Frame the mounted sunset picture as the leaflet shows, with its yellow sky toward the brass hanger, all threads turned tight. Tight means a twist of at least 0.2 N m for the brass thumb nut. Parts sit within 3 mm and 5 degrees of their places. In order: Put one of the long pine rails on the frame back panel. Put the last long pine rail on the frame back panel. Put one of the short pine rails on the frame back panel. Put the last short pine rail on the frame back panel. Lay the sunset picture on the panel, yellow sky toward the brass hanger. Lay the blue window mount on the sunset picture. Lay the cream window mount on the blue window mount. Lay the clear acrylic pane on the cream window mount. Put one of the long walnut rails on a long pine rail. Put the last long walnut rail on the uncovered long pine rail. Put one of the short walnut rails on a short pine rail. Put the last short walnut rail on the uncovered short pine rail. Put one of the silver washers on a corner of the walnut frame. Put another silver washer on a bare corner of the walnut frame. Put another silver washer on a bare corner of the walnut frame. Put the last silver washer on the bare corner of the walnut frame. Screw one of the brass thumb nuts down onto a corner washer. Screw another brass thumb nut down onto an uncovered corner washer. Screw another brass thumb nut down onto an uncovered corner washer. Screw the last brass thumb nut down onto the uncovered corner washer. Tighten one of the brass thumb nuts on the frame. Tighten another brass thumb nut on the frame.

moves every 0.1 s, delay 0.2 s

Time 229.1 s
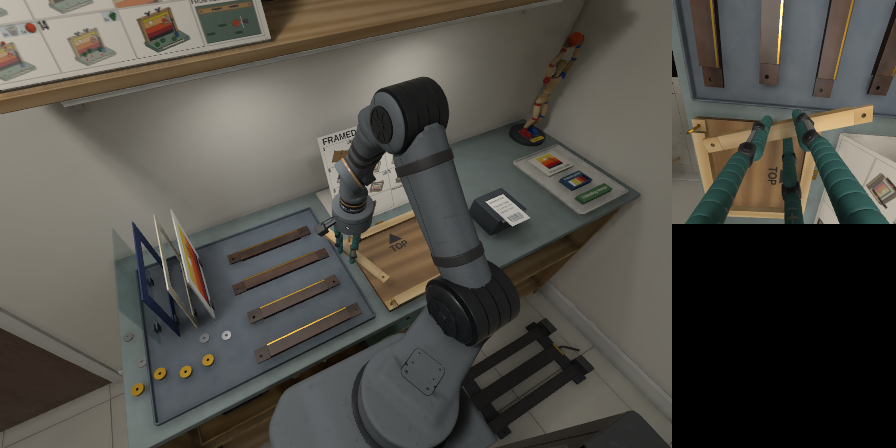C550 R513686378499600500405499532038e527561351 E474550

R514504494499508500500
hold
hold
hold
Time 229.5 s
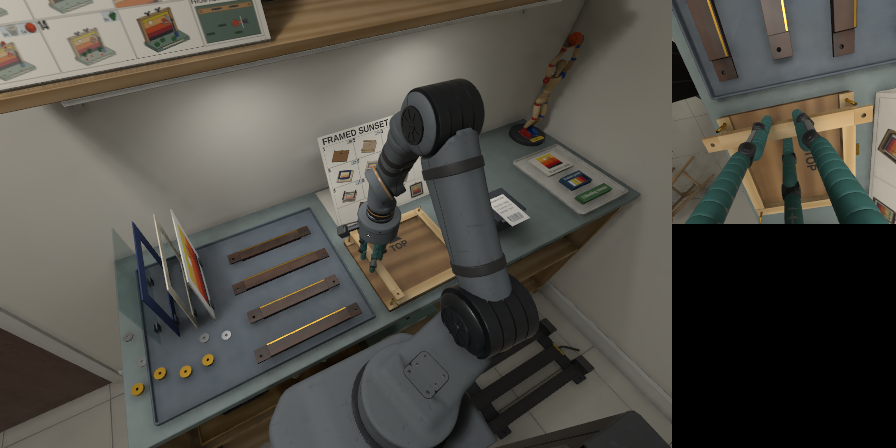C550 R526687373499600500416499554038e536560348 E474550

hold
hold
hold
hold
hold
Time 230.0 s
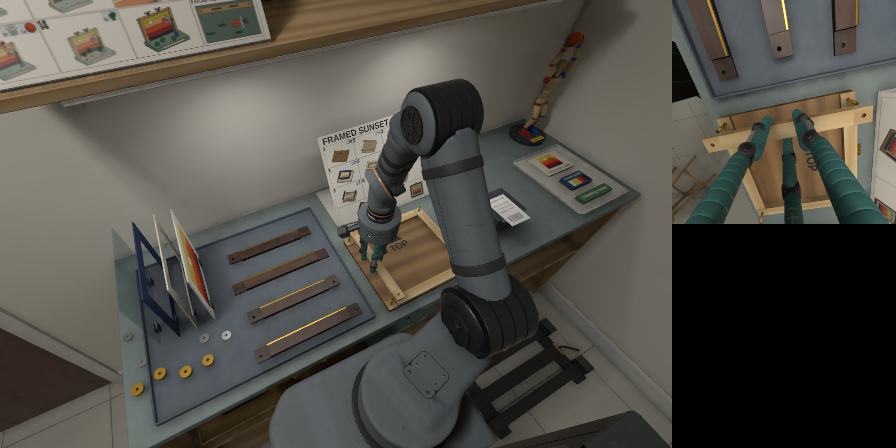C550 R526687373500600500416500554038e536560348 E474550

R494504499
R489508497
R491508498
R497506499
R500506500
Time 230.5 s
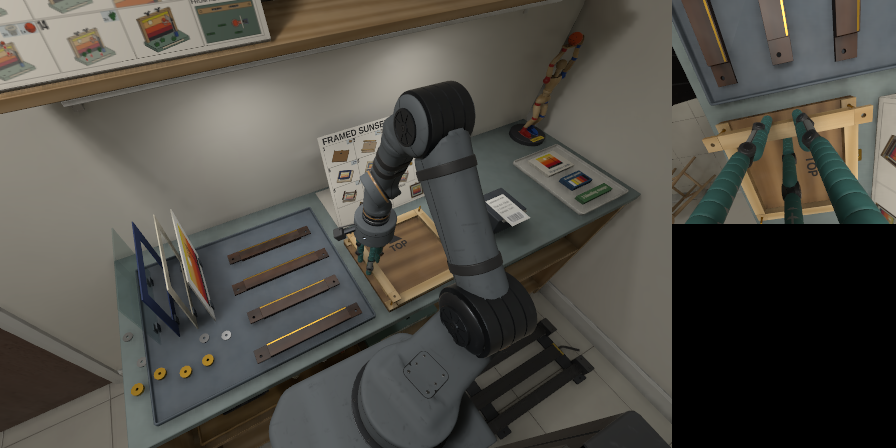C550 R523689372500600500416500554038e534562349 E474550

R500506500
hold
R500501500
hold
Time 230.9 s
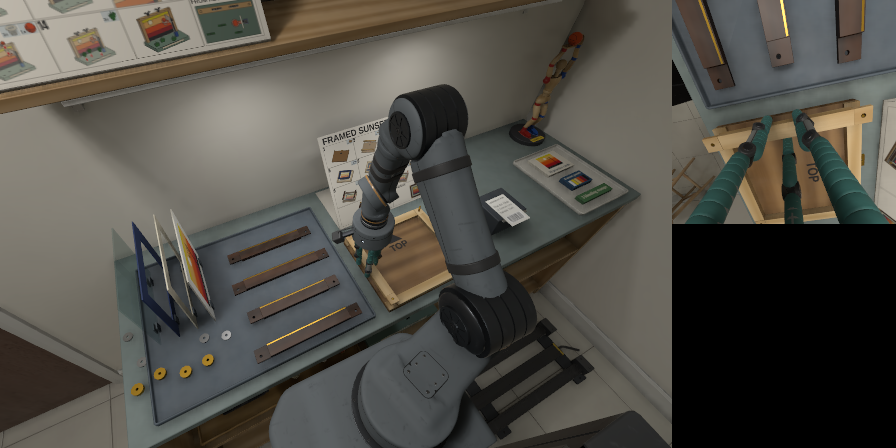C550 R523692372500600500416500554038e532564351 E474550

hold
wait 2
R499501499
R499507499
R499513500500500500500
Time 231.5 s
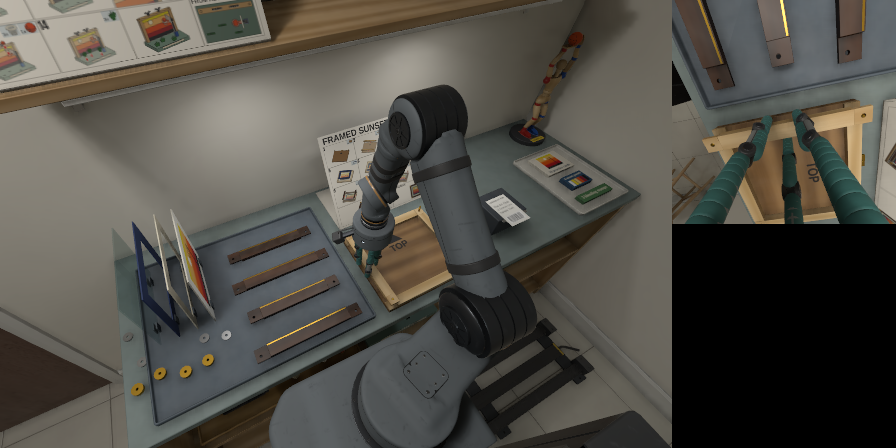C550 R523692372500600500416500554038e532564351 E474550

R499513500
R499510500
R500505499
hold
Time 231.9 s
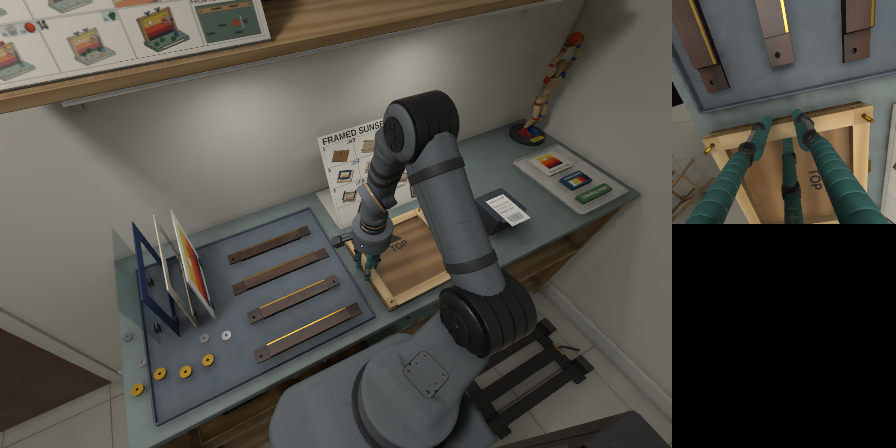C550 R523697372500600500416500554038e531567353 E474550

R499501500
hold
hold
R499501500500500501511
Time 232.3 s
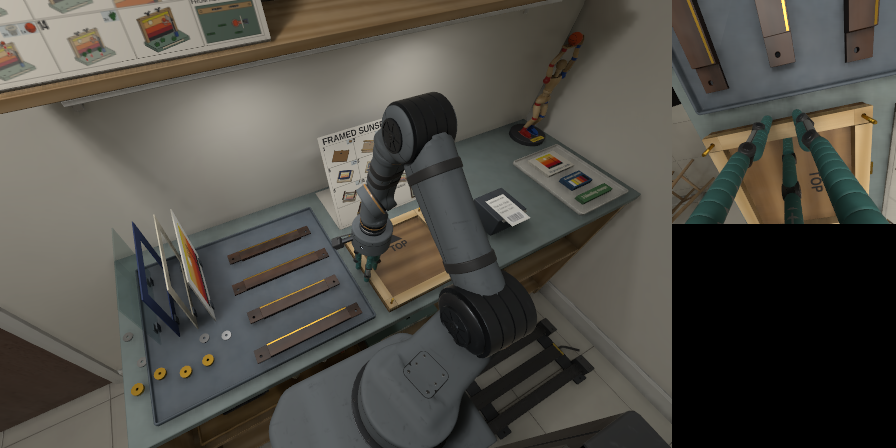C550 R523698372500600500416500554038e531568354 E474550

hold
hold
R500500500500500500500
hold
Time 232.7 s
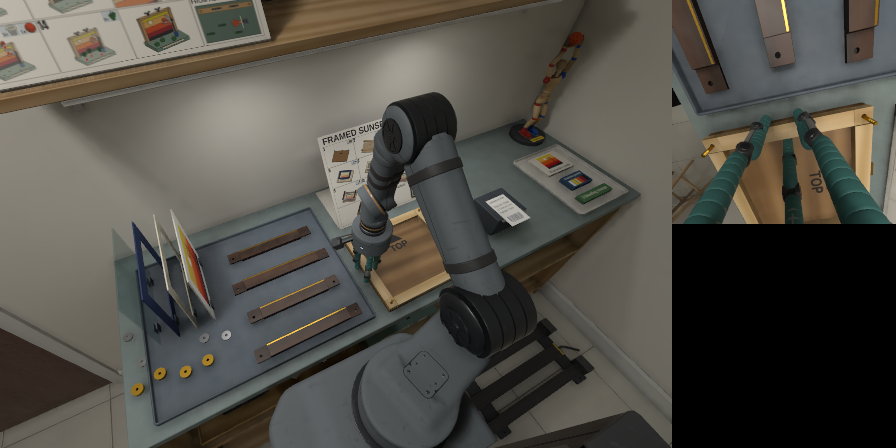C550 R523698372500600500416500554045e531568354 E474550

hold
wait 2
R500485500
R498470499500498500481
R488463494500488500500
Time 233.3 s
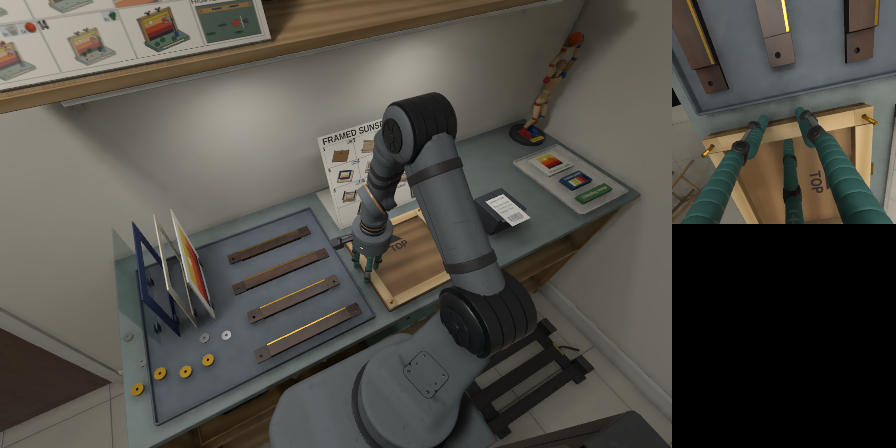C550 R523698372500600500416500554049e531568354 E474550

R475464488500477499500
R462472482500465499500
R454481478499457499500
R452486476499454499500
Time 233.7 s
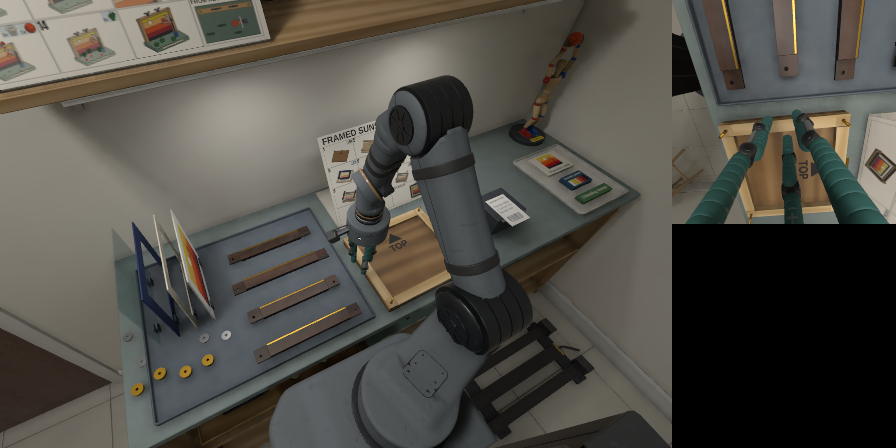C550 R517683370500600501408499539032e530557345 E474550

R451486476499454500500
R451486476499455500500
R451486477500455500500
R452486477500455500500e479497484
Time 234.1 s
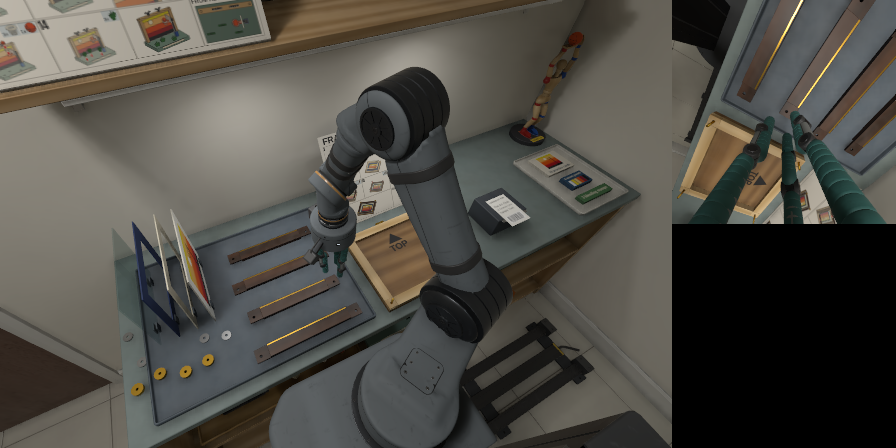C550 R497676360500600500404501473030e519552337 E474550

R452486476499454500500
R452486476499454500500
R452486477499455501500
R452486477499455500500
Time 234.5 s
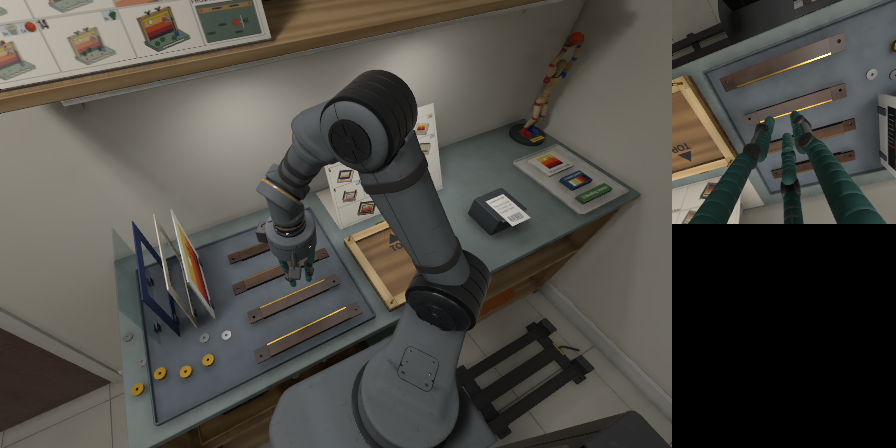C550 R475669350501600501444501417030e508550330 E474550

R452486477499455500500
R452487478500455500500
R452487478500455500500
R453486478500455501500
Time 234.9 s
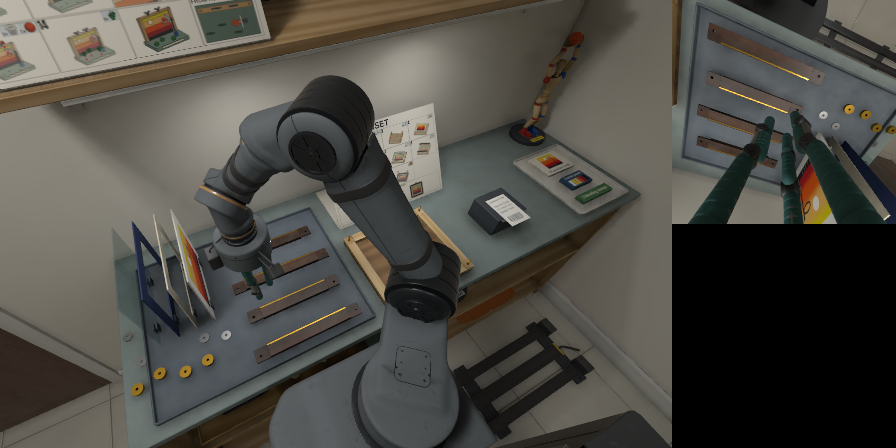C550 R454663340500600500510500400030e496550326 E474550

R456487479500458501500
R466490483500467500500
R476494488500477500500
R488497495500488501500
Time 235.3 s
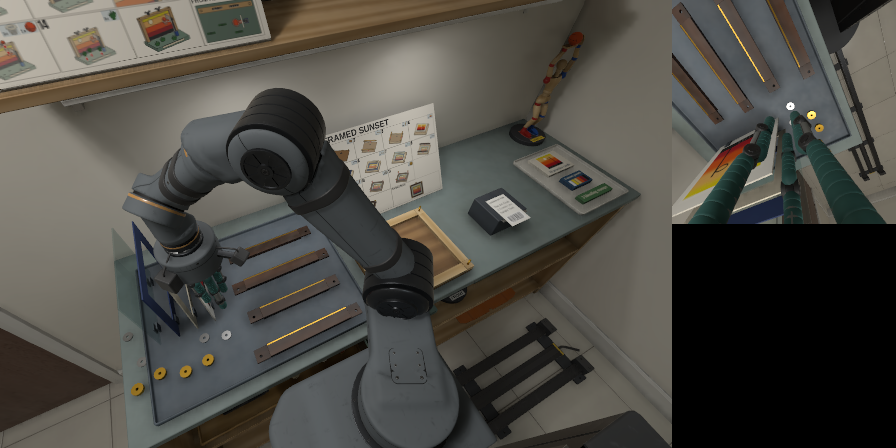C550 R434657331500600500569500428030e483552322 E474550

R497499499
hold
hold
hold
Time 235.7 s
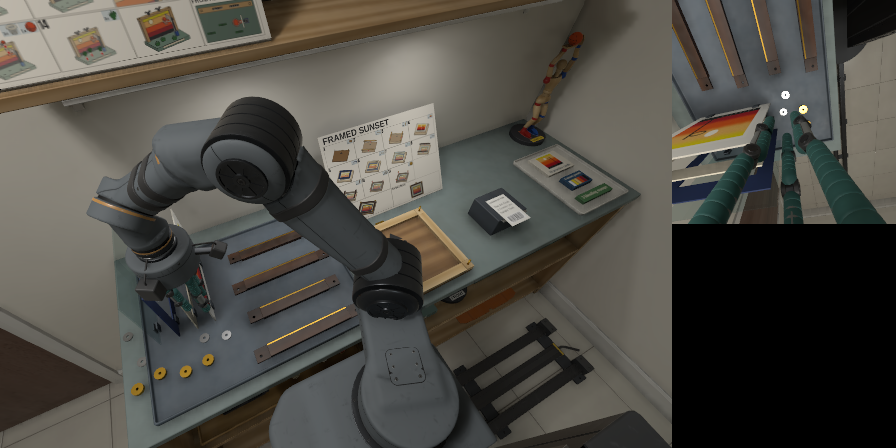C550 R427655327500600500583500445030e478553320 E474550

hold
hold
R495500510
R489500521
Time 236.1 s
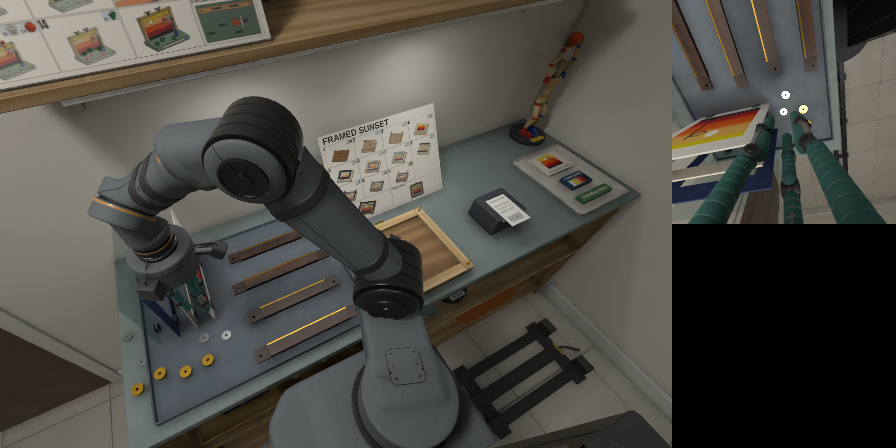C550 R427655327500600500583500444030e478552320 E474550

R483501531
R481501537
R480500540
R480500540
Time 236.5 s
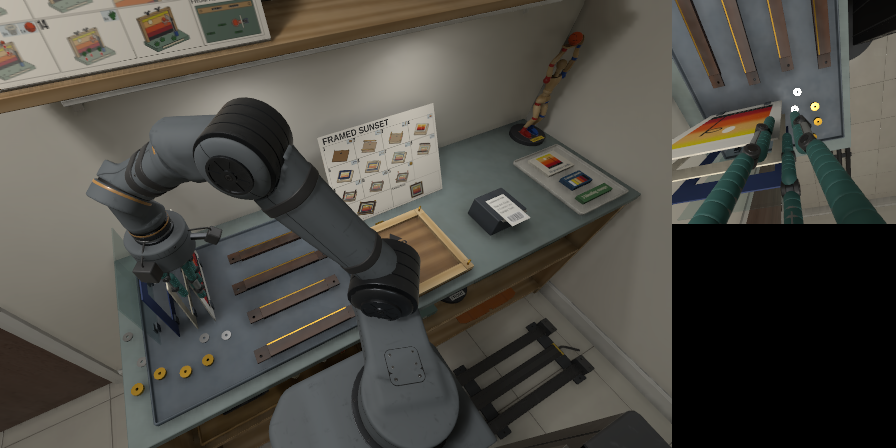C550 R422655338500600500583500444030e474555324 E474550

R480500540
R480500539
R483500532
R488500524
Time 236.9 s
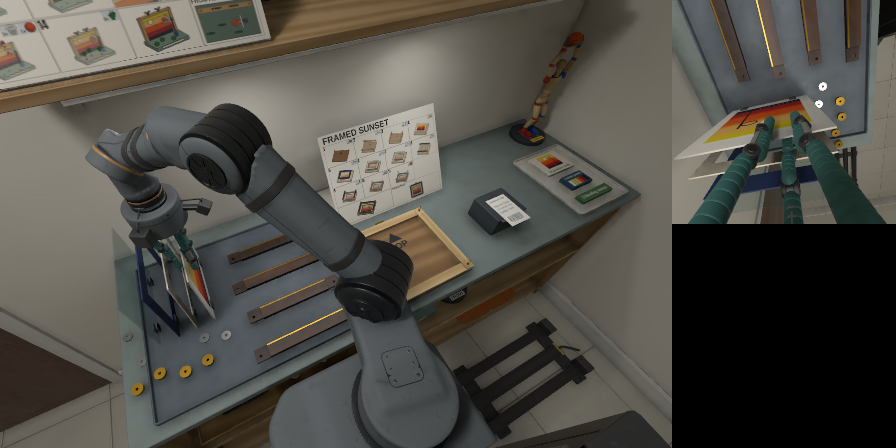C550 R413655355500600499583499444030e466562333 E474550

R493500513
hold
R500500500
hold
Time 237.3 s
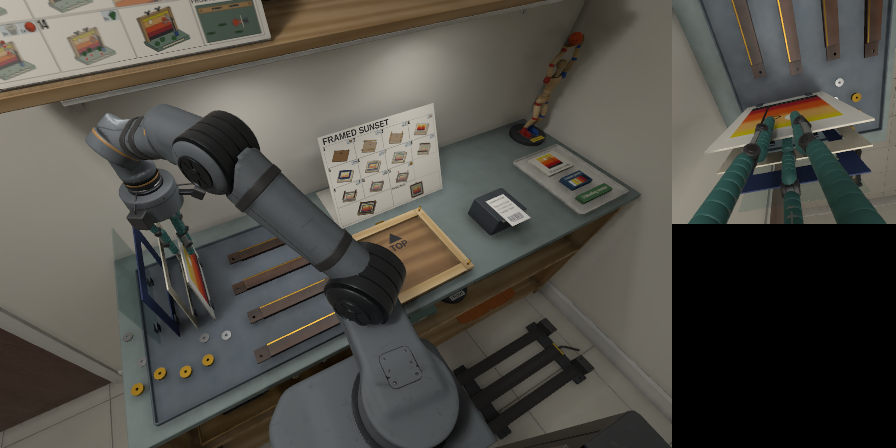C550 R409655364500600500583500444030e460567338 E474550

hold
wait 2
R499500500500500500470
R497500500
hold
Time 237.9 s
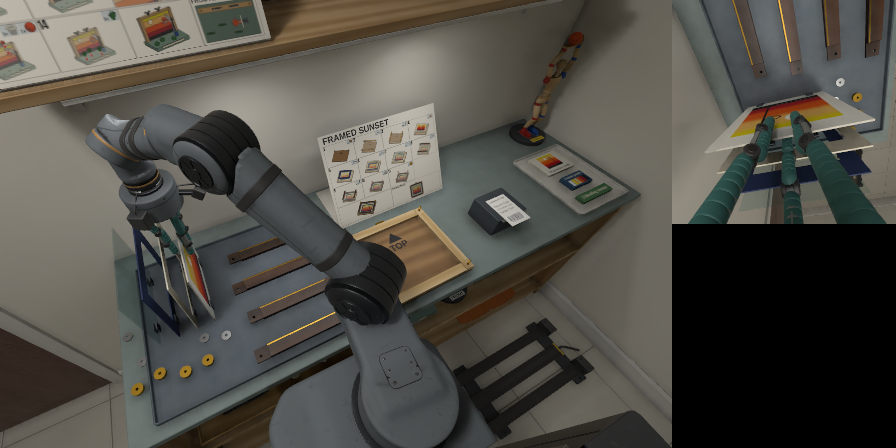C550 R409655364500600500583500444030e460567338 E474550

hold
hold
hold
R502492497
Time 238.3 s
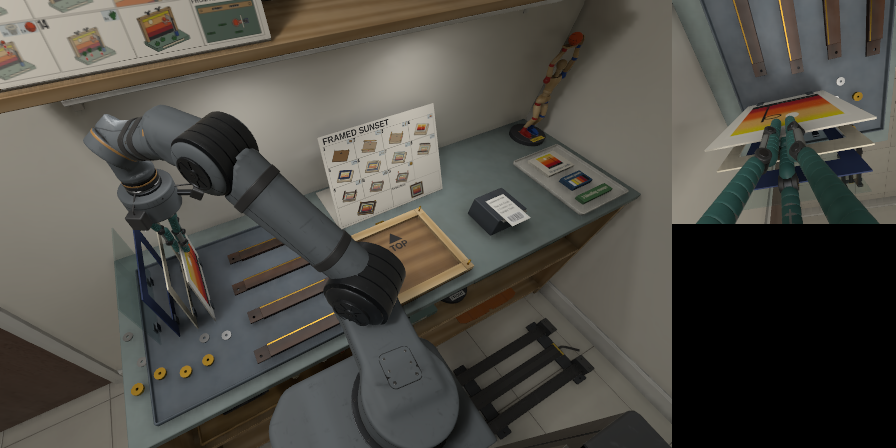C550 R408655364500600500583500444009e459567338 E474550

R504485491
R511484478e515486489
R519486465
R527486458499503500500
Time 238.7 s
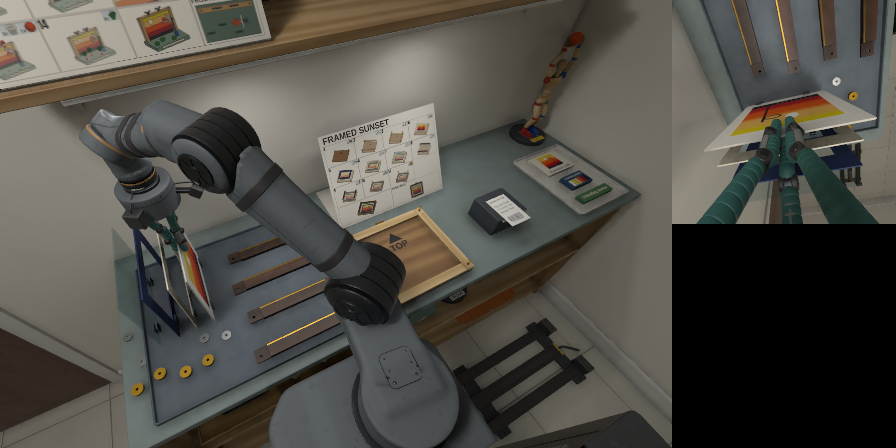C550 R410651361500600500583501444008e461565337 E474550

R533486458499507499500
R538487463499511499500
R544488471498514499500
R550490486498518499500
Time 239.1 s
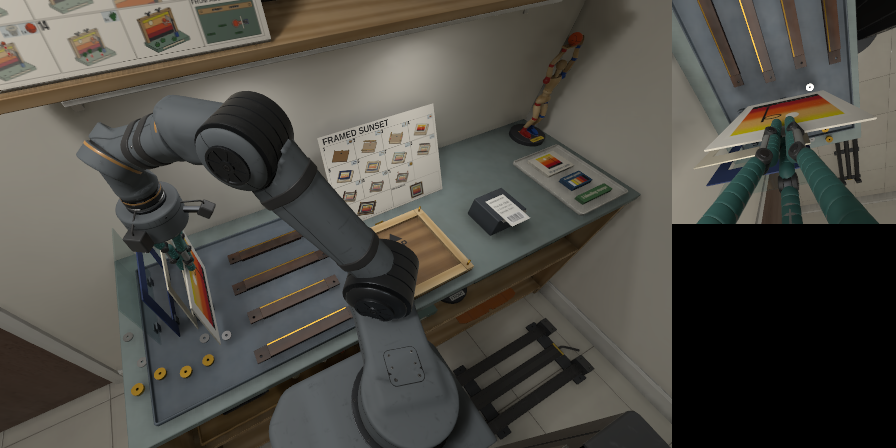C550 R422646344499600501579502439007e474555328 E474550

R554494502499521499500
R554497514499522498500
R552498521499522498500
R550499525499522499500
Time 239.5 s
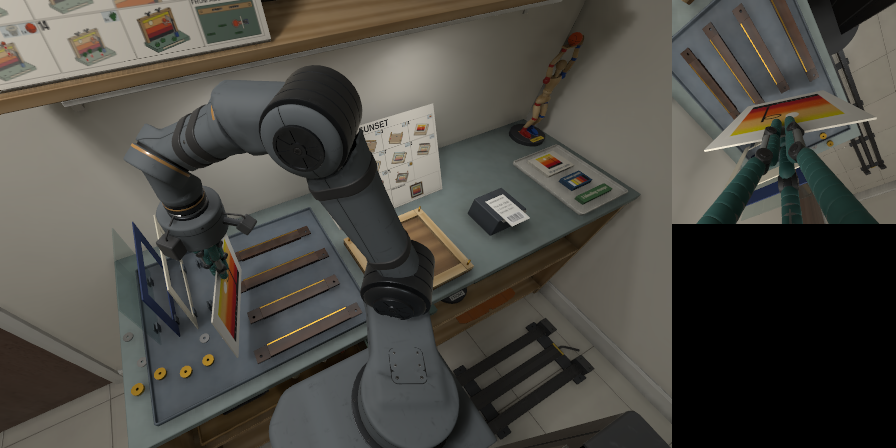C550 R443642339499600501559502419007e494546323 E474550

R551499525499522499500
R551499525500522499500
R551499525500522499500
R551499524500522499500
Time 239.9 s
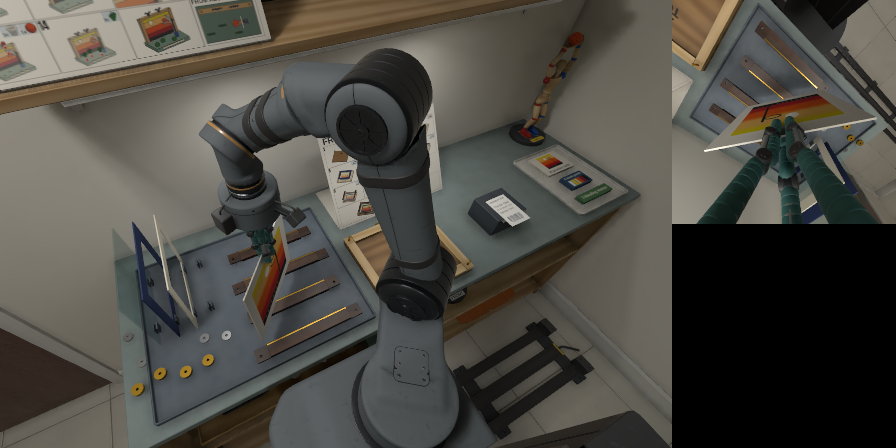C550 R466642349500600500529500404007e511542324 E474550

R550499524500522499500
R550499525500522499500
R551500525500521499500
R551500524500520499500
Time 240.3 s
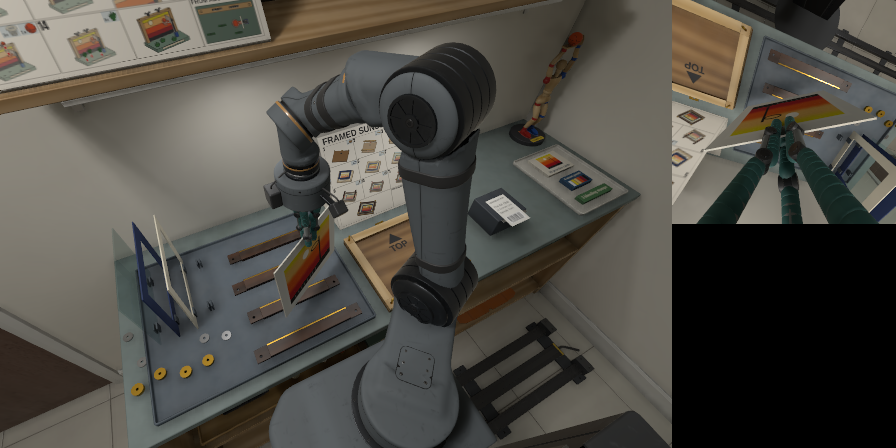C550 R488642360500600499496499400007e525541324 E474550

R551500524498519498500
R550501524496518496500e515507516
R550503524494517495500
R551504523492515494500
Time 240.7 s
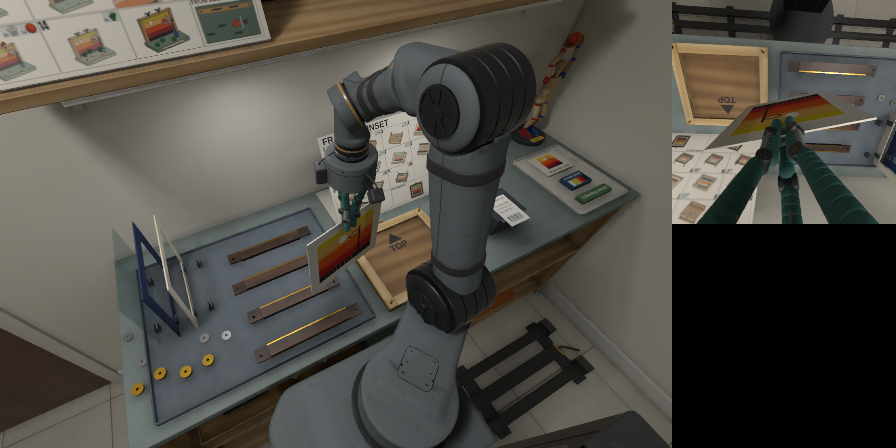C550 R511642370501600496466497406007e534541326 E474550

R551504523491513494500
R550505523489512493500
R551505522488512492500
R551505522488511492500
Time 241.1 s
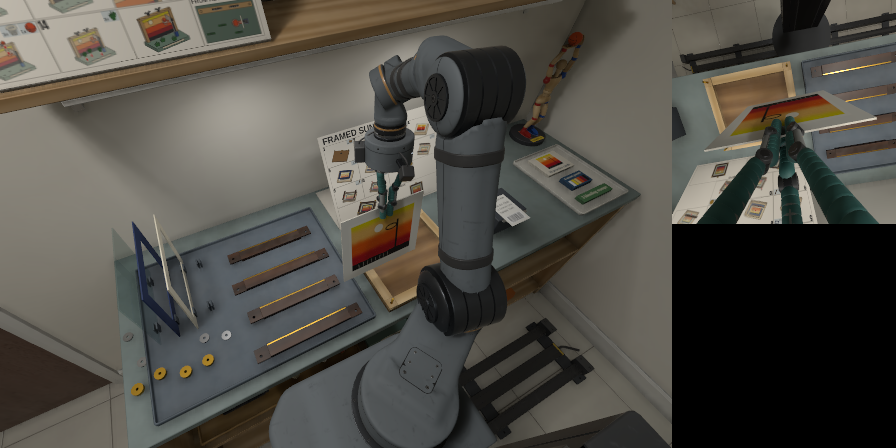C550 R533643380506598481445488417007e539546339 E474550

R547506521489510493500
R533512515492507494500
R518517509496503496500
R506511504499501498500
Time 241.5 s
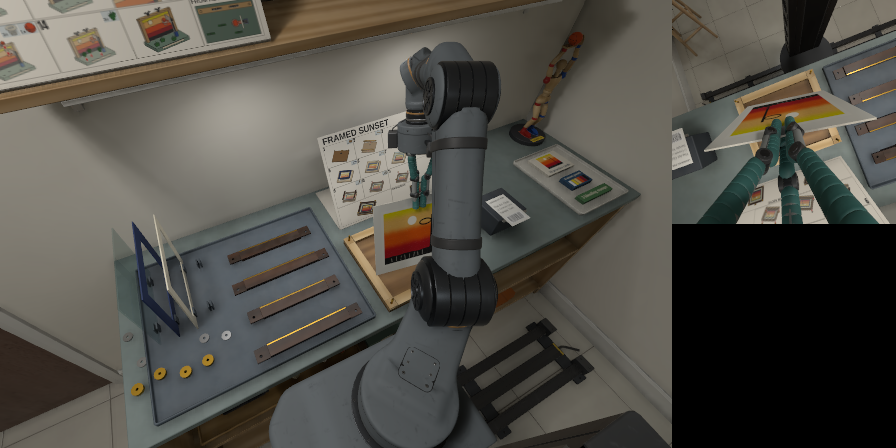C550 R554646389510592462431479431007e545558359 E474550

R501503501500500499500
hold
hold
hold
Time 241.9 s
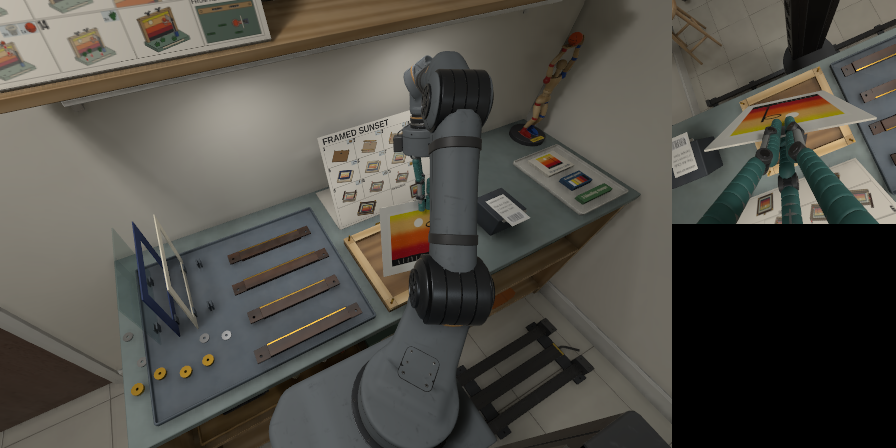C550 R557650390512591460429479433007e546564365 E474550

hold
hold
R501506498
R502513497500499501500
R501515497
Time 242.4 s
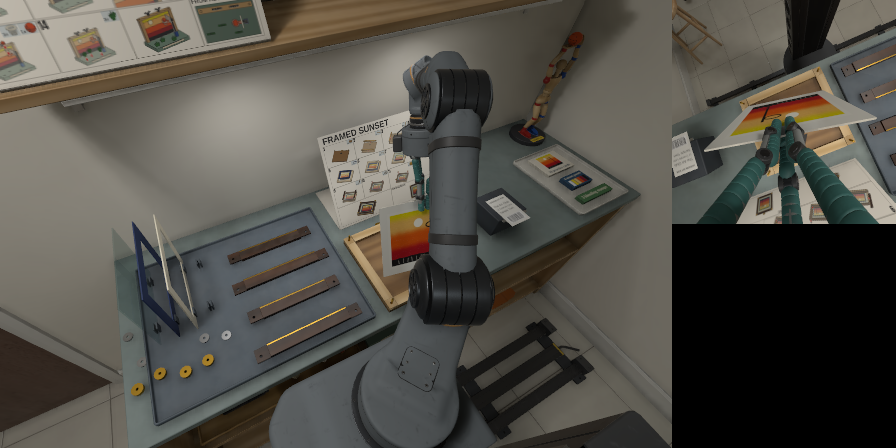C550 R557650390512591460429479433007e546564364 E474550

R501512498
R500509498500498500500
R499507495500496500500
R499504492500494500500
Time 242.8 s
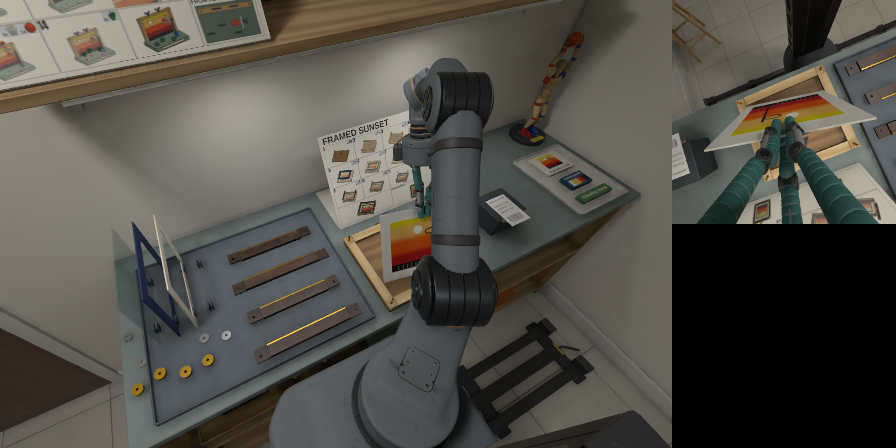C550 R558656389511591460430479432007e547565365 E474550

R500501489500492500500
R499500488500490500500
R499500489500491500500
R500502492499494500500
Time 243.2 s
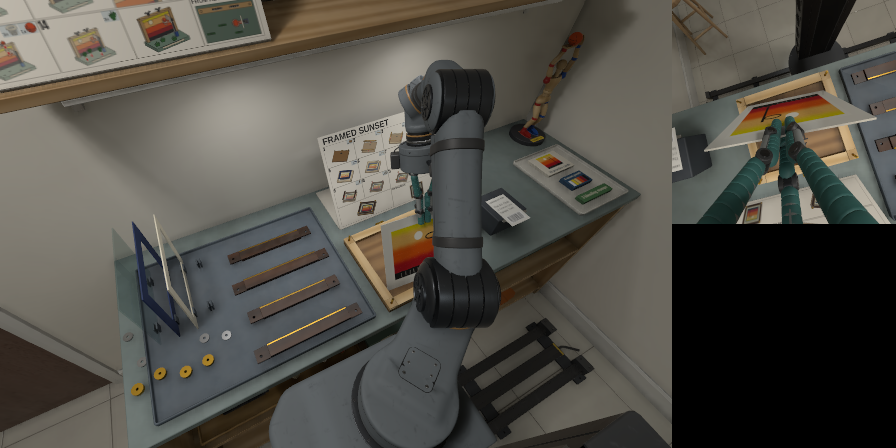C550 R558658385516591462438479425007e546563363 E474550

R501503494499497500500
hold
hold
hold
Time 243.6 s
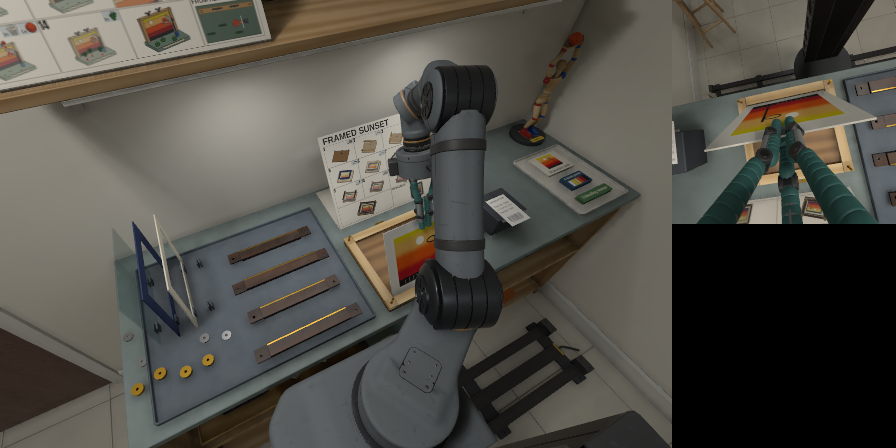C550 R557658382519591463444479420007e545560360 E474550

R501503499
hold
hold
hold
R501503499500500500532
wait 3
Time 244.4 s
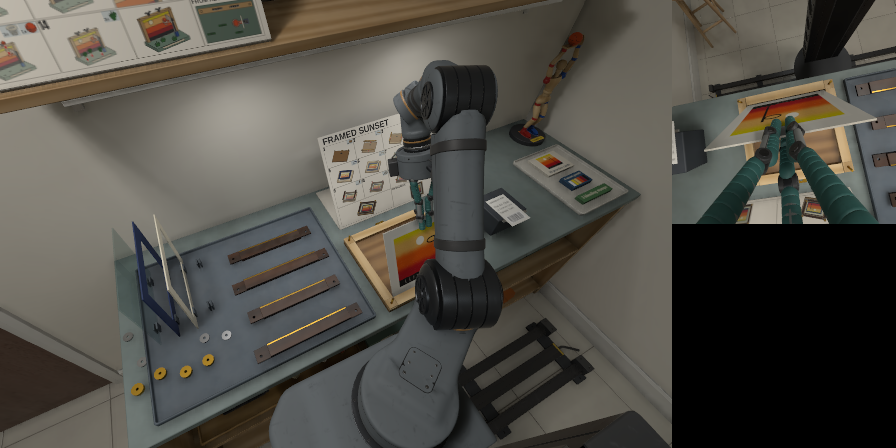C550 R558658382519591463444479420011e545560360 E474550

hold
hold
hold
hold
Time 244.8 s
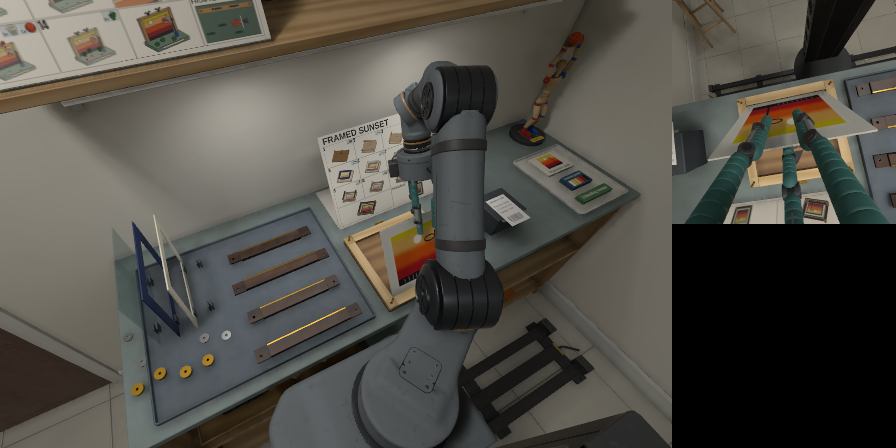C550 R558659382519591463444479420040e545560360 E474550

R497502505
R491505514
R487510522
R486515526
R487519525
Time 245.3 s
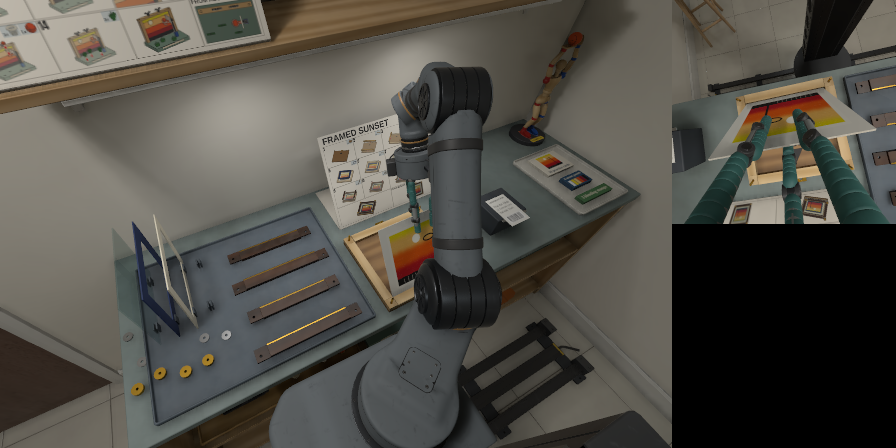C550 R556659385519591463444479420039e543562362 E474550

R488522524
R489524523
R489526520
R491527517501500500500
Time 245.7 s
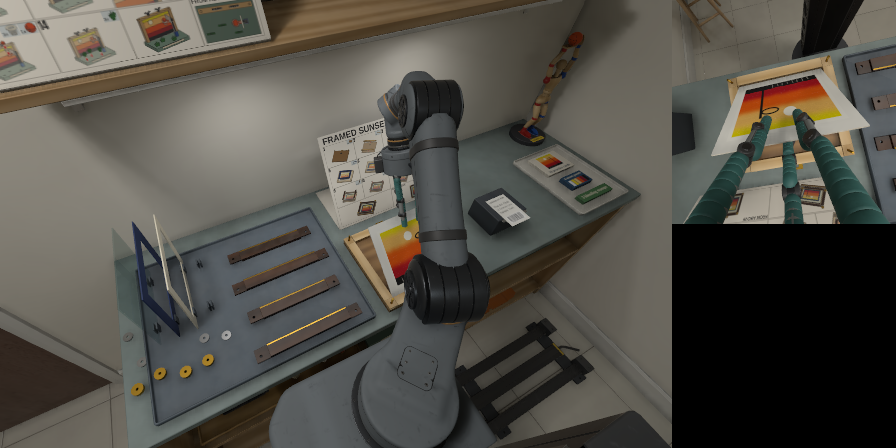C550 R550667395519590462444478420039e538572372 E474550

R493526514
R495523511
R496521509
R498518507
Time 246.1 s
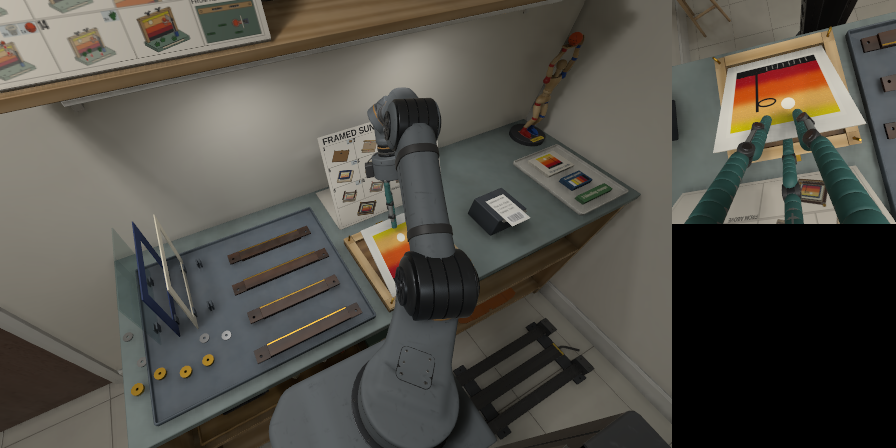C550 R546679403519590461444478420040e535584379 E474550

R498516505e501514501
R499514503
R499513502
R499510503
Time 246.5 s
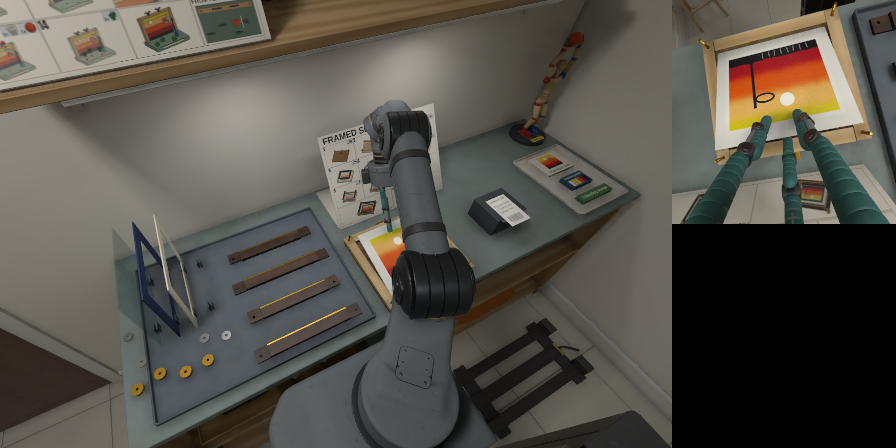C550 R545687406519590462444479420040e534592382 E474550

R498504504
R498500504
R498498505
R498495504
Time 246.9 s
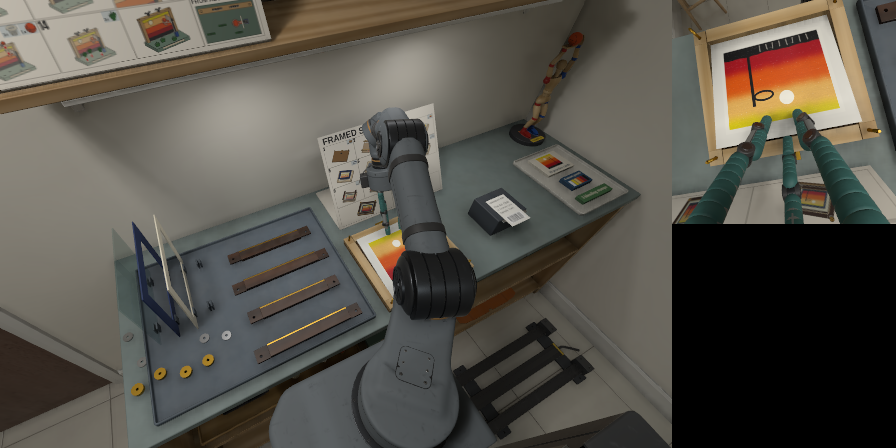C550 R544691407519591462444479420040e533597383 E474550

R498489504
R498489503
R499494501
hold
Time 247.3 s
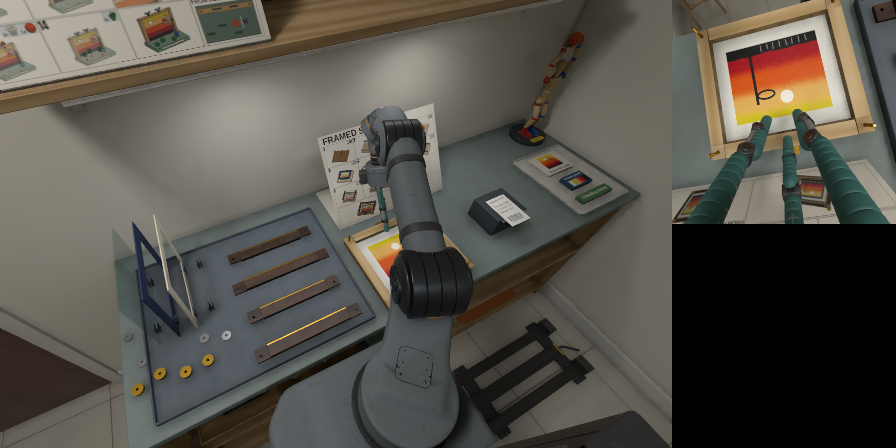C550 R543689409519591462444479420039e532596384 E474550

hold
hold
hold
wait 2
R493492494501496502491
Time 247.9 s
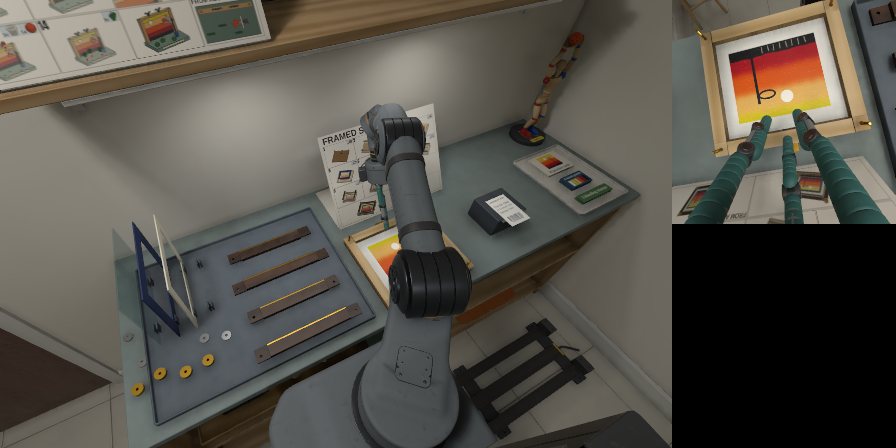C550 R543687409519591463444479420039e532596384 E474550

R483484487502492503500
R471483478502489504500
R461488471502488504500
R457491468502487504500
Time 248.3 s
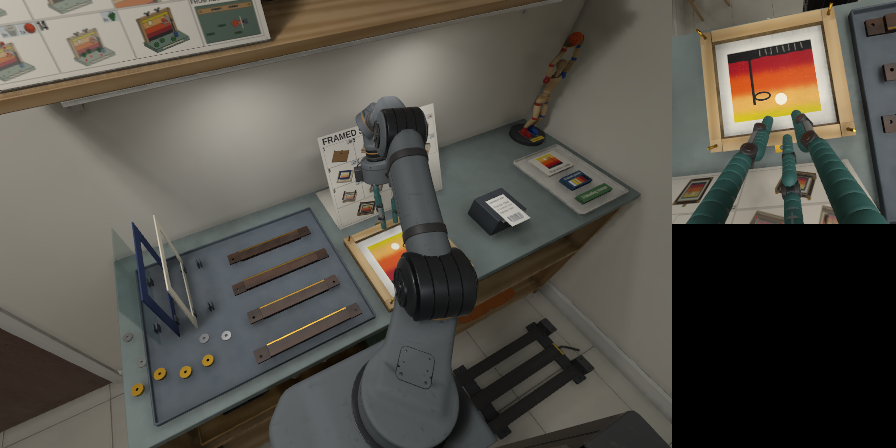C550 R538683406519592466451479415031e530589381 E474550

R457491467502487505500
R458491467502487505500e482478472
R457491467501487505500
R457491467501488505500
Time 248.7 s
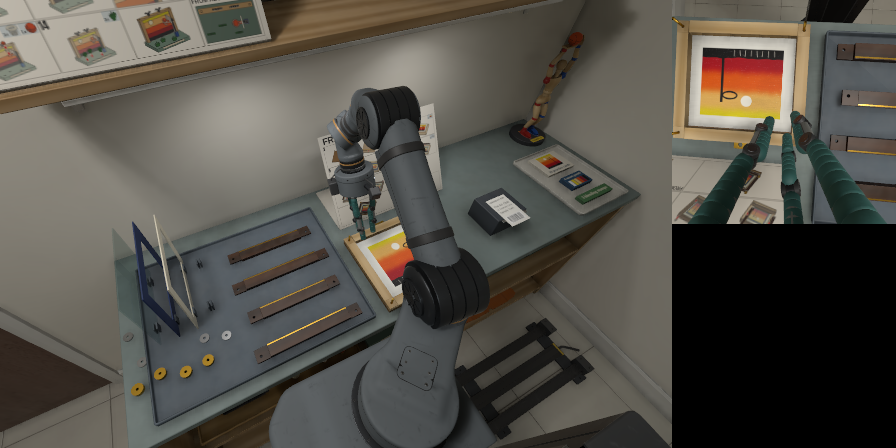C550 R519679392520595474471481406030e522574369 E474550

R456491468501488505500
R457491467502487505500
R457491467502487505500
R457491467501487505500
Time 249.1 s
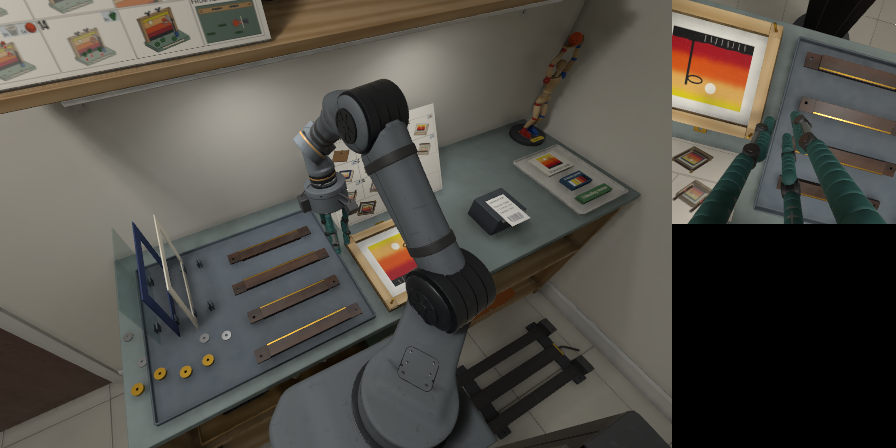C550 R500675378518597481491483402030e513565357 E474550

R457492468501487505500
R456492468502487505500
R457491467502487505500
R457491467502487505500
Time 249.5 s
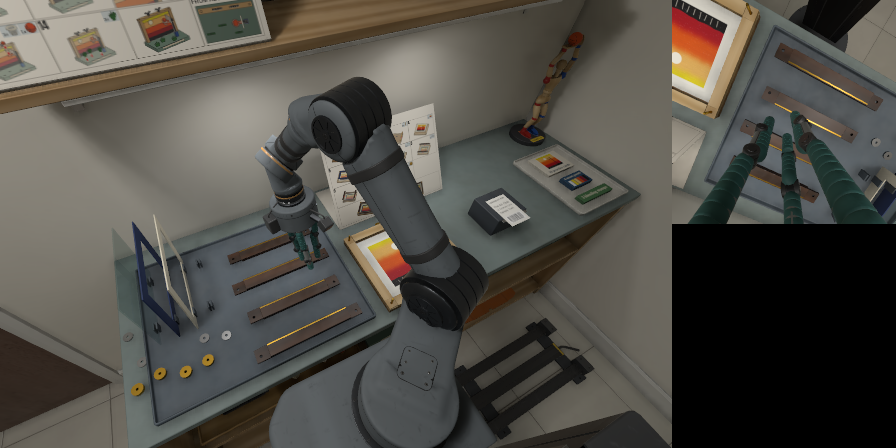C550 R482671363514598488512486402030e505559345 E474550

R457492467502487505500e485498477
R457492467501487505500
R457491467501487505500
R456491468502487505500
